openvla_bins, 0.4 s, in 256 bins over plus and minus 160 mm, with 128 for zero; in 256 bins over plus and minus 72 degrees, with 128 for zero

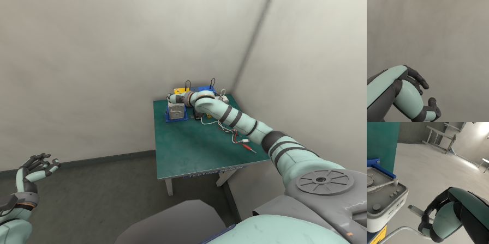R -48 -133 649, -21 -46 86, -98 13 -17, 0, tips 15 32 91, 16 45 92, 6 38 52. L -417 112 426, 39 -57 73, 91 36 -20, 12, tips 14 -22 91, 15 -56 92, 5 -36 62. Base. Head -21 45. Camera 1385, 4 -64 -77

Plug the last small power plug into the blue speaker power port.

128 132 133 129 127 127 0 128 128 128 128 128 128 128 128 128 128 128 128 128 128 128 37 128 128 128 128 128 128 128 128 128 128 128 128 128 128
